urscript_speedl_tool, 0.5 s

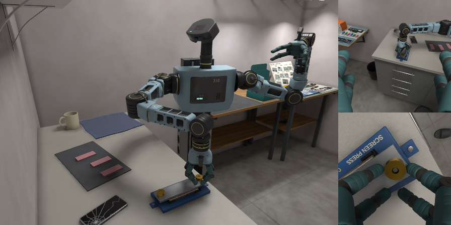R 108 520 679, 0 100 0, 100 0 -9, 28, tips 18 -22 130, 19 23 131, -19 12 127, -19 -13 127. L 530 110 1001, -68 29 -67, -71 -4 70, 112, tips 19 66 131, 19 -66 131, -19 -66 131, -19 66 131. Base. Camera 1440, 0 35 94, 100 1 0

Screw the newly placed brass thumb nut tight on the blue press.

speedl(in_tool([0.020, 0.034, -0.001, 0.00, 0.00, -2.20]), a=5) # right
rq_move(186) # right
set_thumb([0.000, 0.000, 0.000]) # right
set_index([0.000, 0.002, 0.000]) # right
set_middle([0.000, 0.019, 0.006]) # right
set_ring([0.000, -0.017, 0.005]) # right
speedl(in_tool([0.000, -0.001, 0.000, 0.00, 0.00, 0.00]), a=5) # left
rq_move(0) # left
set_thumb([0.000, 0.000, 0.000]) # left
set_index([0.000, 0.000, 0.000]) # left
set_middle([0.000, 0.000, 0.000]) # left
set_ring([0.000, 0.000, 0.000]) # left
set_base([0.000, 0.000, 0.000])
